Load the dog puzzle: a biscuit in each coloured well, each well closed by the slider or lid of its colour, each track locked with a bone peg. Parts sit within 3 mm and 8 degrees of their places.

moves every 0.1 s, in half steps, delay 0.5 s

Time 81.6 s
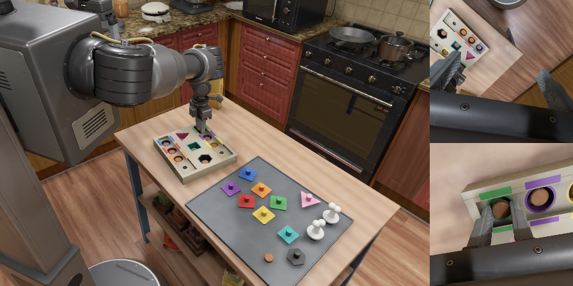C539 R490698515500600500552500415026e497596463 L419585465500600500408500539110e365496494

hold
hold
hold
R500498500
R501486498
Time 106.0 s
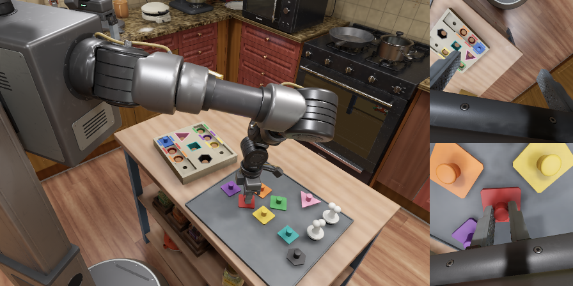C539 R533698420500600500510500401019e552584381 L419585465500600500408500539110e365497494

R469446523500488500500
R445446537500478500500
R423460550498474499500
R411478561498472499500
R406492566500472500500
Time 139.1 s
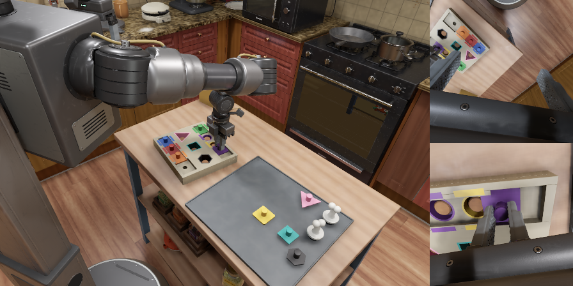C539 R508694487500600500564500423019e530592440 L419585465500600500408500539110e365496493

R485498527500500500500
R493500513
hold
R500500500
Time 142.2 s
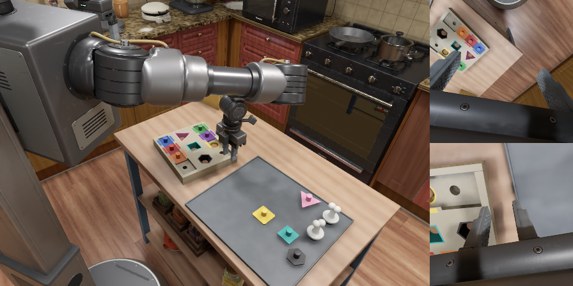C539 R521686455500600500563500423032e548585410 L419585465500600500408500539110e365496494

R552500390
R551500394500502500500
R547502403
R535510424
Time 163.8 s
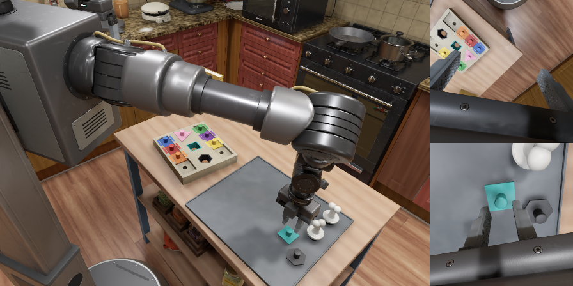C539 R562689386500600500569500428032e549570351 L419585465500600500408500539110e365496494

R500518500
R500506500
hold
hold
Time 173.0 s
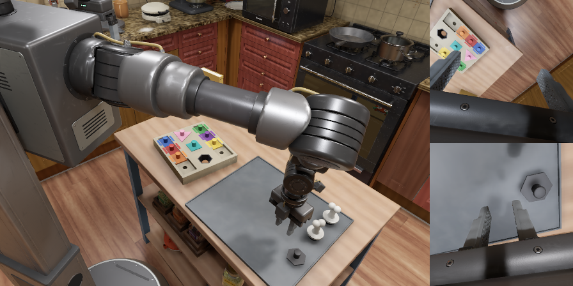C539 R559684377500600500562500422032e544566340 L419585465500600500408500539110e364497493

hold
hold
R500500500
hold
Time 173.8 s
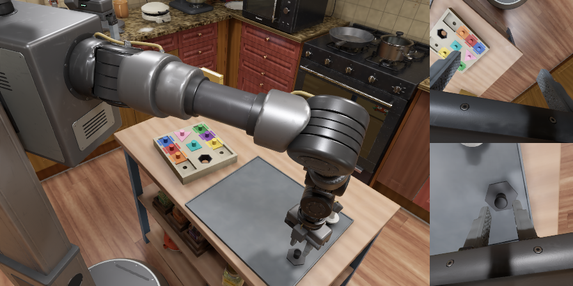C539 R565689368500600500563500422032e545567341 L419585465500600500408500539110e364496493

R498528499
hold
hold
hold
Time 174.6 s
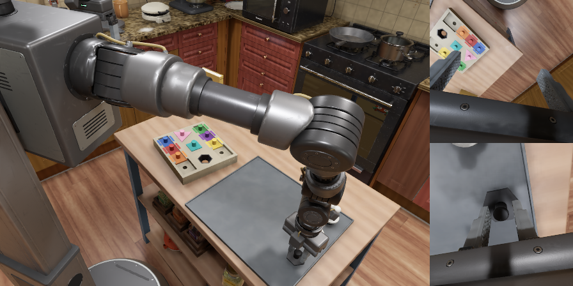C539 R565697368500600500563500422032e547571347 L420585465500600500408500539110e364496493

hold
hold
R500500500
hold
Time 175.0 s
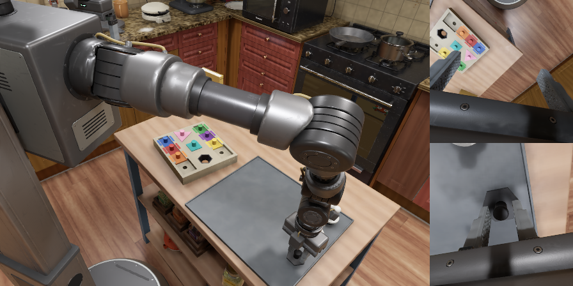C539 R565697368500600500563500422032e547571347 L419585465500600500408500539110e364496493

hold
hold
R497480503
R490460514
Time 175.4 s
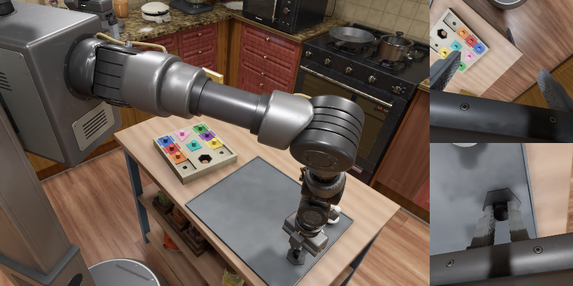C539 R565697368500600500563500422019e547571347 L419585465500600500408500539110e364496493

R473448538500502500500
R456450565
R440462585500502500500
R435478597500502500500
R434492600
R434498600500502500500
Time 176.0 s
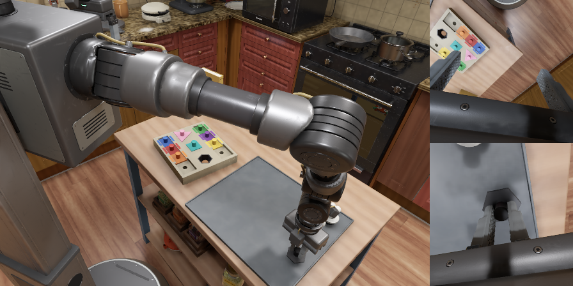C539 R564692370500600500563500422019e546568343 L420585465500600500408500539110e365496493

R432500600
R432498602499504502500
R432498600e519530598
R430500599e516526610
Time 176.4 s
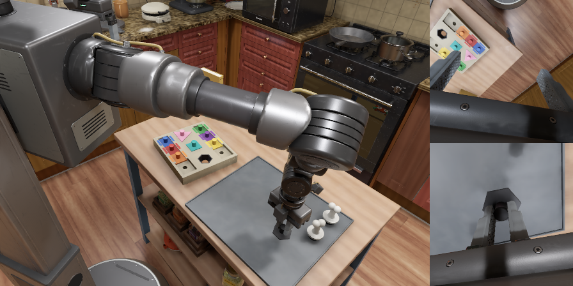C539 R552686387500600500562500421019e548569348 L419585465500600500408500539110e364496493

R432500600500502500500e510528612
R432500602e502532616
R432500600500502500500e495528621
R432500600500502500500e489526621
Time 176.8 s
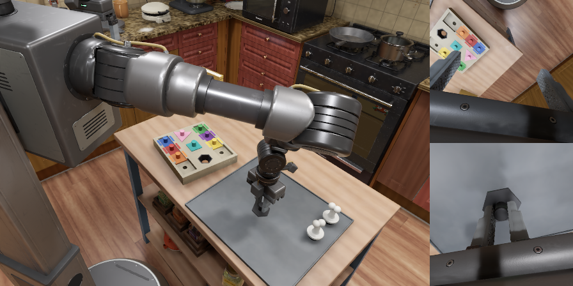C539 R538685407500600500560500420019e552576365 L419585465500600500408500539110e365496493

R434498600
R432500600500502500500
R433500598500504500500
R433502598
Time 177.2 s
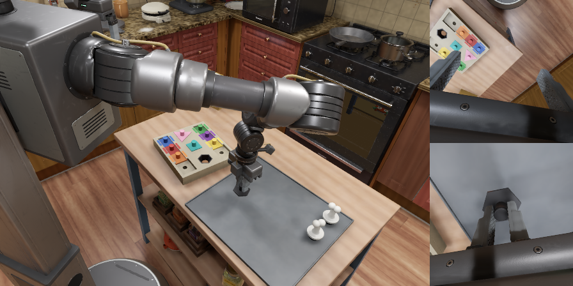C539 R524686426500600500559500419019e553581388 L419585465500600500408500539110e365496493

R439504589
R446506579501502498500
R460510558
R474512536502502501500
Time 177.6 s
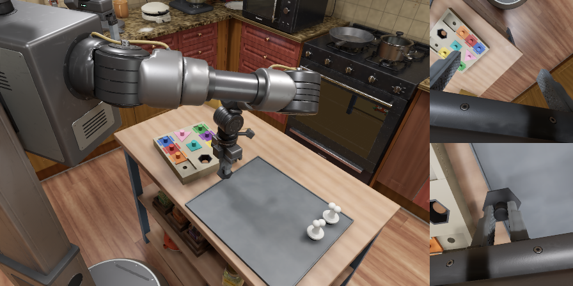C539 R511686446500600500558500418019e547586412 L419585465500600500408500539110e365496493

R488508515e490502516
R497502505
R500500500
hold
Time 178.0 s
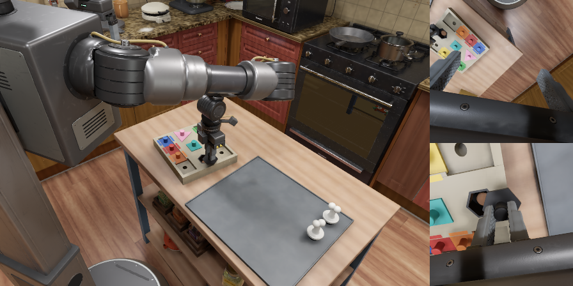C539 R499687463500600500556500417019e538590429 L419585465500600500408500539110e365496493

hold
R500502500
R500504500
R500508500
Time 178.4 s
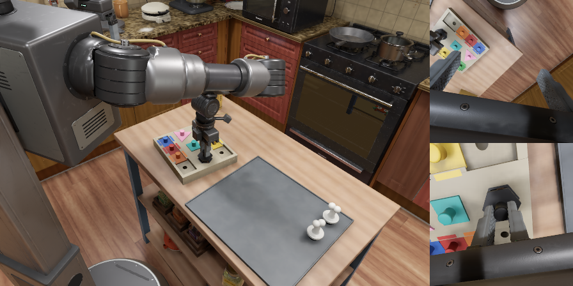C539 R496688467500600500556500417019e537590431 L419585465500600500408500539110e365496493

R500508500
R500510500
R498508499
R498508499
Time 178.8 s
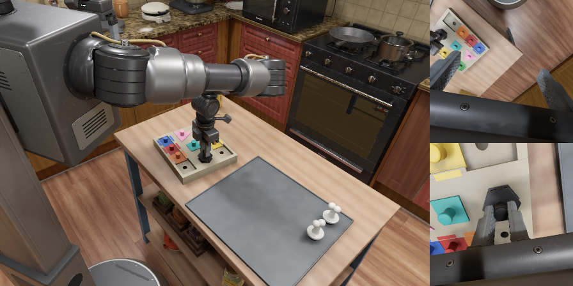C539 R496688467500600500556500417019e537590431 L419585465500600500408500539110e365496493

R498508499
R500508500
hold
hold
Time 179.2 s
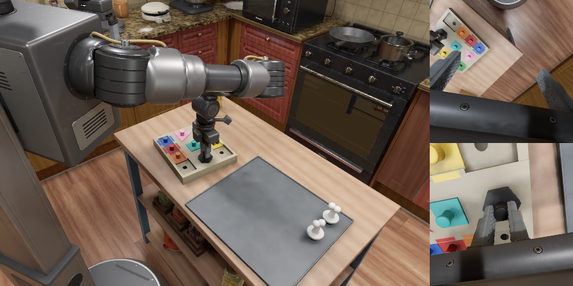C539 R496690467500600500556500417019e536591431 L419585465500600500408500539110e365496493

R500500500500500500535
hold
hold
hold
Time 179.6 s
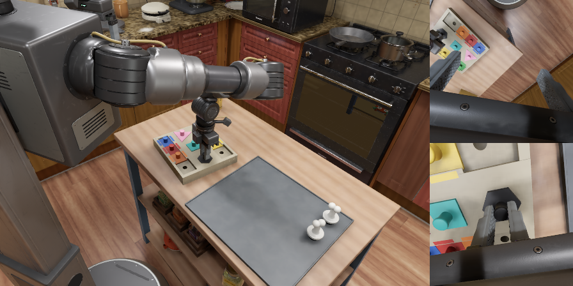C539 R496692467500600500556500417019e536592431 L419585465500600500408500539110e365496493

R500500500
hold
hold
R500498500
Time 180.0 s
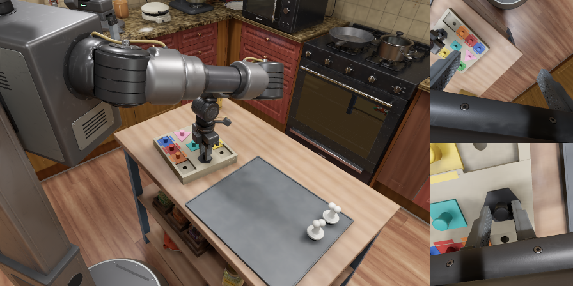C539 R496692467500600500556500417045e536592431 L419585465500600500408500539110e365496493

R500492500
R502476499
R506456493500498500500
R523436477500490500500
R544428458498478499500
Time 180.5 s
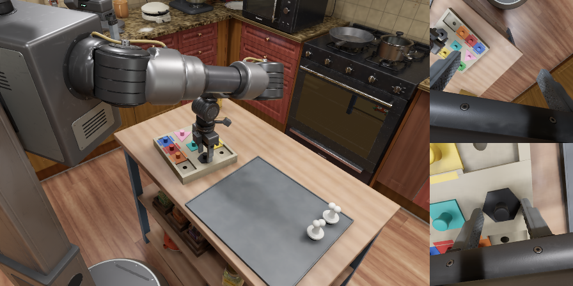C539 R496692467500600500556500417054e536592431 L419585465500600500408500539110e365496493

R566440439498470499500
R578460425500468500500
R587480415500468500500e546466388
R589492414500468500500
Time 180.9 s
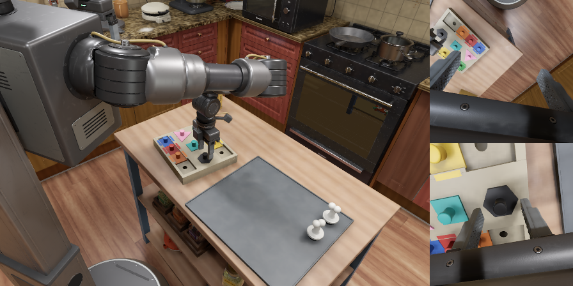C539 R498684465500600500558501418054e539587429 L419585465500600500408500539110e365496493

R589498416500468500500
R589500416500468500500
R588500418500468500500
R588500418498468499500
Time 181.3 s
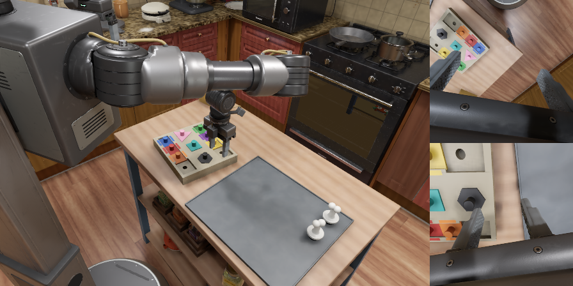C539 R513675451500600500574500432054e549579411 L419585465500600500408500539110e365496494

R588500418500468500500
R586500417500468500500
R588498418500468500500
R588498418501468498500
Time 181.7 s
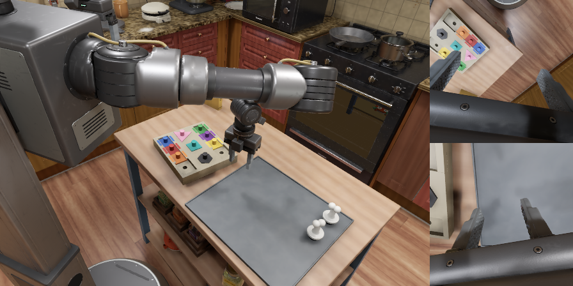C539 R531674435500600500587500450054e554575387 L419585465500600500408500539110e365496493

R588498418501468498500
R588500418500466500500
R589502416498466499500
R588504418500468500500
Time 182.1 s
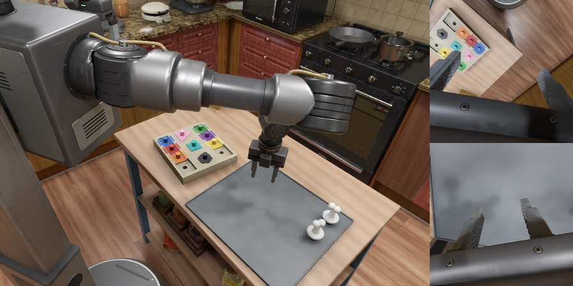C539 R549674419500600500596500470054e553572368 L419585465500600500408500539110e365496493

R580506424500468500500
R569510434501468498500
R550514453501472498500
R531516471499476498500
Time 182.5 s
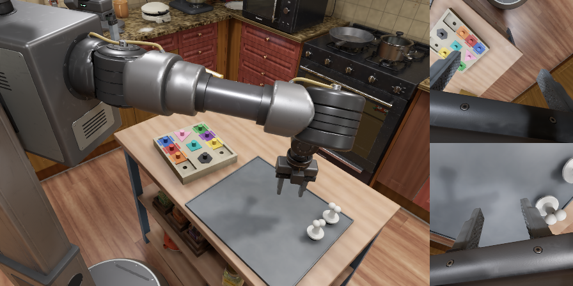C539 R567675402500600500600500493054e550570355 L419585465500600500408500539110e365496493

R514512487498486499500
hold
R500500500500500500500
hold
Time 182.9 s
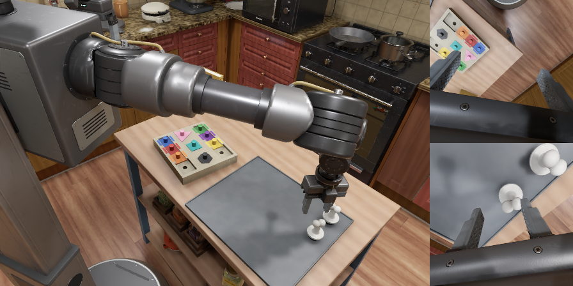C539 R581677389500600501599500514054e549569352 L420585465500600500408500539110e365496493

hold
R500518500
R500536500500502500500
R501544502
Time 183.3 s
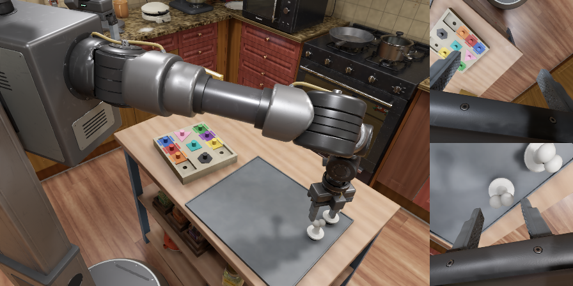C539 R583678387500600500598500520054e549570353 L419585465500600500408500539110e365496493

R499540502
R500530500
R498522499e504504516
hold
hold
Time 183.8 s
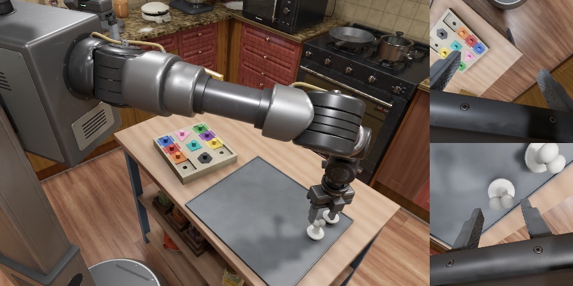C539 R583683387500600500598500519054e550572356 L419585465500600500408500539110e365496493

R500500500
hold
hold
R500500500500500500460
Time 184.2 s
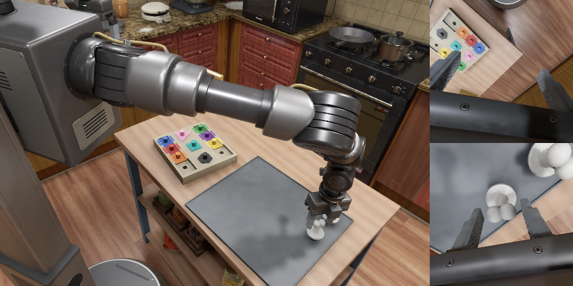C539 R583689387500600500598500519054e551573359 L419585465500600500408500539110e365496493

R498498499500500500460
R498498499500500500460
R500498500500500500460
R500500500500500500460
hold
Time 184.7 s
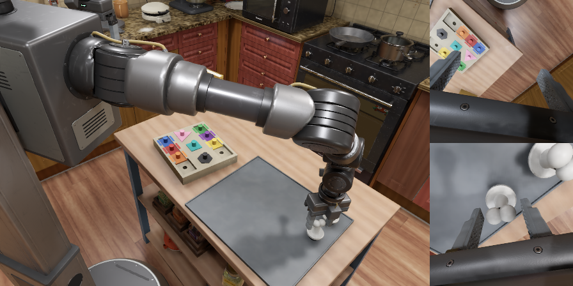C539 R583689387500600500598500519054e551573360 L419585465500600500408500539110e365496494

hold
R500500500
hold
hold
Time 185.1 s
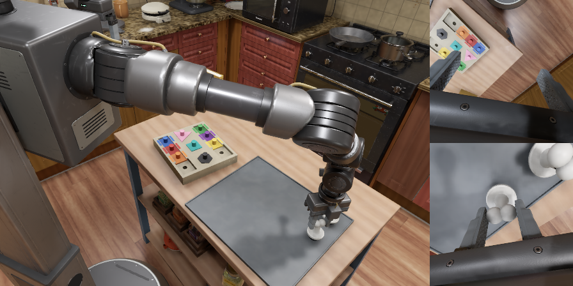C539 R583689387500600500598500519039e551573359 L419585465500600500408500539110e365496494

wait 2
R500478500
R495458503
R477442515500506500500
R452442531500514500500
R426460551500522500500
R406484564500528500500
R399498568500530500500
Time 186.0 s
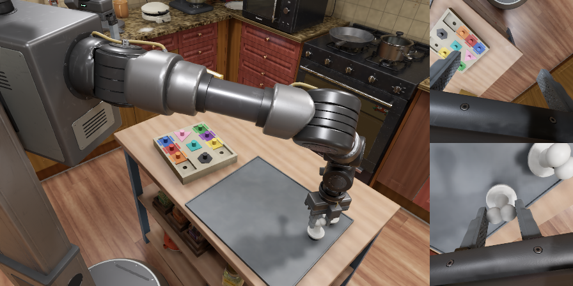C539 R583685388500600500598500519039e550572357 L420585465500600500408500539110e365496494

R399502570499530502500
R399502570499530502500
R397500570499532502500
R397498570502532501500e515510568
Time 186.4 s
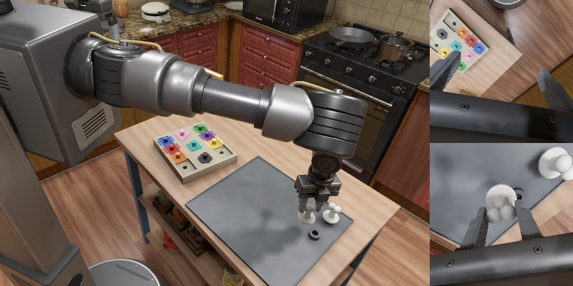C539 R570677396501600500600499505039e549569353 L419585465500600500408500539110e365496494

R397500570500532500500
R398498572500530500500
R397500570499532502500
R397500570500532500500
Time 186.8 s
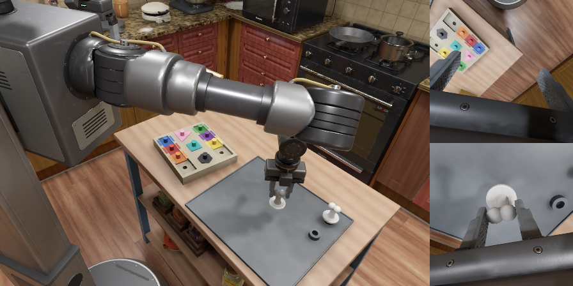C539 R550677410500600500599500484039e551571361 L420585465500600500408500539110e365496493

R397500570500532500500
R399500570500530500500
R397500570499532502500e476522630
R397500568500532500500e464520635
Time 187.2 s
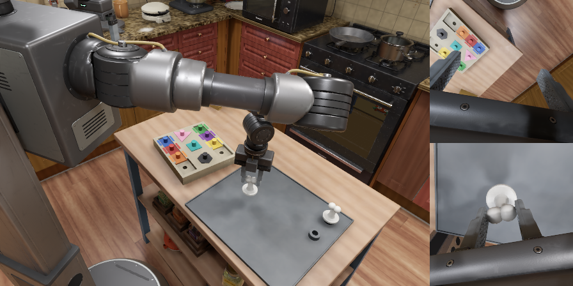C539 R529677424500600500593500464039e554574379 L419585465500600500408500539110e365496493

R397500570500532500500e453518637
R399500568500530500500
R401500569500532500500
R409508561500532500500
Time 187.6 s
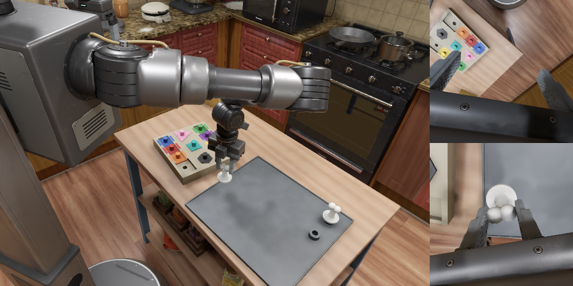C539 R509677437500600500583500445039e550580404 L419585465500600500408500539110e365496493

R423518550500530500500e440512587
R455528529502526501500e457506555
R482532514502522501500e477508525
R498524501
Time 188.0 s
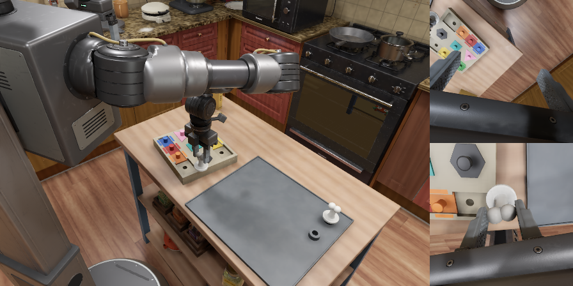C539 R488677451500600500570500428039e539584430 L419585465500600500408500539110e365496493

R501510498500506500500
R502500499500502500500
hold
hold
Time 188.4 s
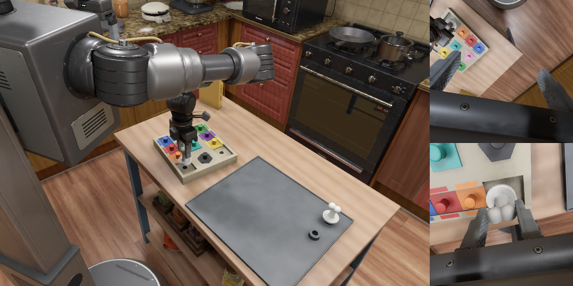C539 R477682458500600500555500417039e530586442 L419585466500600500408500539110e365496493

R499502502
R500506500
R500508500
R500510500
